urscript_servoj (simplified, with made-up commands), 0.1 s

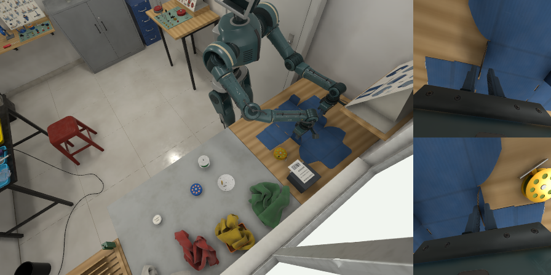R joints 61 18 -70 60 62 -85 55, 559 -129 63, -1 1 -100, -28 -96 -1, 11. L joints 55 -10 -15 39 7 -94 2, 600 87 80, 1 0 -100, -26 -97 0, 24. Torso joints 471. Base. Camera 601 -867 1116, -40 33 -86, 77 63 -11
right: servoj([1.0714, 0.3062, -1.2238, 1.0451, 1.0846, -1.4814, 0.9602])
right: rq_move(230)
left: servoj([0.9550, -0.1661, -0.2675, 0.6889, 0.1214, -1.6395, 0.0379])
left: rq_move(200)
set_torso([0.471])
set_base([0.000, 0.000, 0.0000])

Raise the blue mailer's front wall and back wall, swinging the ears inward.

right: servoj([1.0592, 0.3033, -1.2260, 1.0293, 1.0778, -1.4642, 0.9510])
right: rq_move(255)
left: servoj([0.9541, -0.1667, -0.2677, 0.6719, 0.1211, -1.6222, 0.0366])
set_base([0.000, 0.000, -0.0001])
